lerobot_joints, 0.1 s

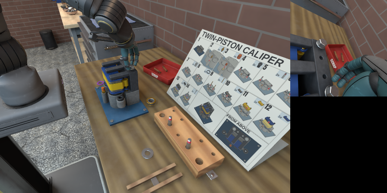R joints 59 12 31 113 38 51 -95, 436 -106 181, 0 0 -100, 74 67 0, 30, tips 13 18 105, 20 60 105, 5 61 105. Torso joints 591. Base. Camera 252 -620 457, 33 72 -62, 90 -44 -3
{"j1.pos": 59.5, "j2.pos": 12.3, "j3.pos": 30.5, "j4.pos": 113.0, "j5.pos": 38.3, "j6.pos": 50.9, "j7.pos": -95.3, "grip.pos": 37, "thumb_x.pos": 13.0, "thumb_y.pos": 18.1, "thumb_z.pos": 104.7, "index_x.pos": 19.9, "index_y.pos": 60.1, "index_z.pos": 105.2, "middle_x.pos": 5.2, "middle_y.pos": 60.5, "middle_z.pos": 105.3, "t1.pos": 591.4, "forward.pos": 0.0, "left.pos": 0.0, "turn_left.pos": 0.0}

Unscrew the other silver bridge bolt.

{"j1.pos": 56.4, "j2.pos": -0.8, "j3.pos": 30.8, "j4.pos": 126.9, "j5.pos": 43.0, "j6.pos": 27.6, "j7.pos": -64.7, "grip.pos": 37, "thumb_x.pos": 12.8, "thumb_y.pos": 18.5, "thumb_z.pos": 104.7, "index_x.pos": 20.1, "index_y.pos": 60.7, "index_z.pos": 105.1, "middle_x.pos": 5.9, "middle_y.pos": 60.4, "middle_z.pos": 105.6, "t1.pos": 591.4, "forward.pos": -0.1, "left.pos": 0.1, "turn_left.pos": 0.0}
